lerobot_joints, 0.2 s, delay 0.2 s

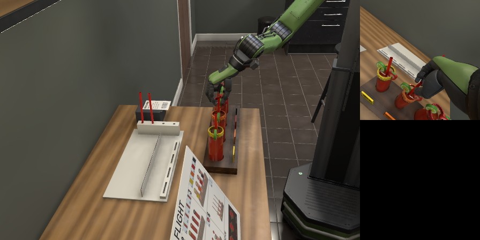R joints 22 33 82 -81 59, 556 -483 1043, 8 -1 -100, 43 -90 4, 11, tips 15 34 124, 24 60 125, 7 60 125, -10 40 66. Torso joints 890. Base. Camera 1536 -135 1644, -74 -39 -55, -43 90 -6
{"j1.pos": 21.9, "j2.pos": 33.3, "j3.pos": 82.1, "j4.pos": -81.2, "j5.pos": 59.3, "grip.pos": 12, "thumb_x.pos": 15.3, "thumb_y.pos": 33.5, "thumb_z.pos": 124.3, "index_x.pos": 24.2, "index_y.pos": 59.8, "index_z.pos": 125.4, "middle_x.pos": 6.6, "middle_y.pos": 59.7, "middle_z.pos": 124.9, "ring_x.pos": -9.6, "ring_y.pos": 40.3, "ring_z.pos": 65.8, "t1.pos": 890.3, "forward.pos": 0.0, "left.pos": 0.0, "turn_left.pos": 0.0}

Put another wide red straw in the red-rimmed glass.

{"j1.pos": 22.1, "j2.pos": 33.4, "j3.pos": 82.4, "j4.pos": -81.7, "j5.pos": 59.2, "grip.pos": 25, "thumb_x.pos": 15.3, "thumb_y.pos": 27.6, "thumb_z.pos": 124.3, "index_x.pos": 24.2, "index_y.pos": 66.7, "index_z.pos": 125.4, "middle_x.pos": 6.6, "middle_y.pos": 66.6, "middle_z.pos": 125.8, "ring_x.pos": -9.6, "ring_y.pos": 40.3, "ring_z.pos": 66.0, "t1.pos": 890.3, "forward.pos": -0.1, "left.pos": 0.0, "turn_left.pos": 0.0}
